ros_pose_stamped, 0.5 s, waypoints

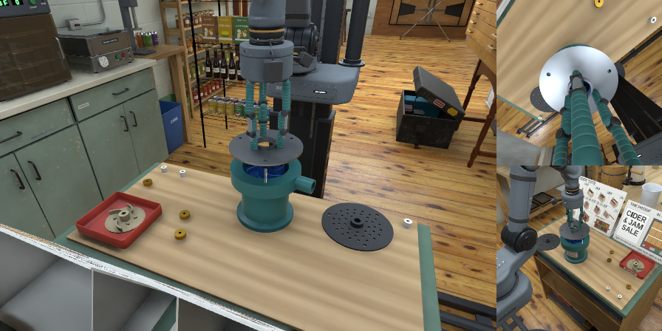R 523 59 1039, 0 1 -100, 0 -100 -1, 50. Base. Camera 1078 254 1334, -78 -34 -52, -38 92 -2
pose: {position: {x: 0.5231, y: 0.0589, z: 1.0393}, orientation: {x: -1.000, y: 0.001, z: 0.001, w: 0.003}}
gripper: {position: 0.0504}
base: {forward: 0.0000, left: 0.0000, turn_left: 0.000}

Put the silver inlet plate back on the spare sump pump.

pose: {position: {x: 0.5229, y: 0.0586, z: 1.0267}, orientation: {x: -1.000, y: -0.001, z: -0.002, w: 0.001}}
gripper: {position: 0.0409}
base: {forward: 0.0000, left: 0.0003, turn_left: 0.000}
